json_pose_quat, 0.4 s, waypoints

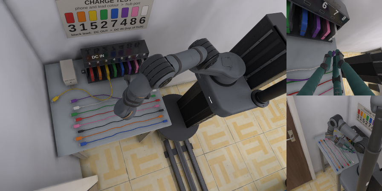R 394 -117 88, -57 -59 -57, -39 -42 82, 15. Base. Camera 678 267 960, -27 -32 -91, -94 30 17
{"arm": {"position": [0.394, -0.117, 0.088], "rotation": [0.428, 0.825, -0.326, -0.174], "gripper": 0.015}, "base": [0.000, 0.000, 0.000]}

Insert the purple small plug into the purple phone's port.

{"arm": {"position": [0.432, -0.129, 0.086], "rotation": [0.455, 0.876, -0.140, -0.075], "gripper": 0.000}}
